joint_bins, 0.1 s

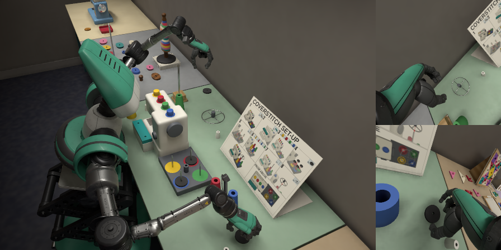R joints 90 85 -66 106 62 -66 48, 583 -446 33, 0 0 -100, 93 -37 0, 43, tips 15 7 119, 15 86 120, 7 44 74, -10 40 66, -21 39 60. L joints 142 59 -78 97 88 -98 38, 558 264 317, -1 0 -100, -100 0 1, 39, tips 15 -20 125, 24 -73 126, 6 -74 126, -10 -40 66, -21 -39 60. Torso joints 87. Base. Camera 305 -1005 1008, 11 77 -63, 99 -15 0

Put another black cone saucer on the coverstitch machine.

126 128 127 128 126 131 130 114 128 128 128 128 128 128 128 128 128 128 128 128 128 128 128 128 128 128 128 128 128 128 103 128 128 128 128 128 128 128 128 128 128 128 128 128 128 128 128 128 128 128
